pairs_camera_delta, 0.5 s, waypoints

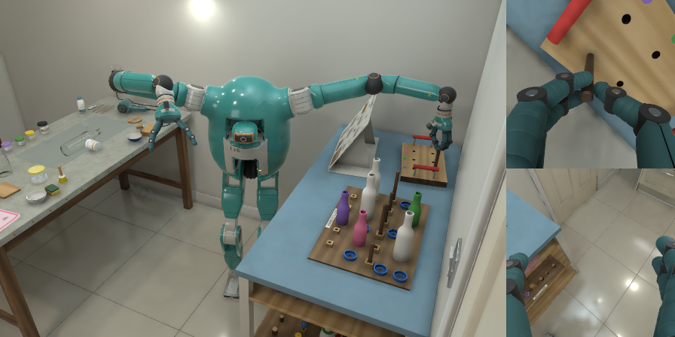R -277 -84 1485, 20 93 -30, -97 14 -21, 126, tips 0 -75 146, 12 74 147, -12 74 147. L 798 -94 1858, 8 86 51, -38 -44 81, 4, tips 0 11 145, 12 -6 146, -12 -13 147. Base. Camera 1037, -1 -86 -51

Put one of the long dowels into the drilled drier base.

R: position x=+0 y=+0 z=+0 thumb thumb_x=+0 thumb_y=+0 thumb_z=+0 index index_x=+0 index_y=+0 index_z=+0 middle middle_x=+0 middle_y=+0 middle_z=+0 | L: position x=+0 y=+0 z=+0 grip=+26 thumb thumb_x=+0 thumb_y=+13 thumb_z=+0 index index_x=+0 index_y=-17 index_z=+0 middle middle_x=+0 middle_y=-11 middle_z=+0 | base forward=+0 left=+0 turn_left=+0.0
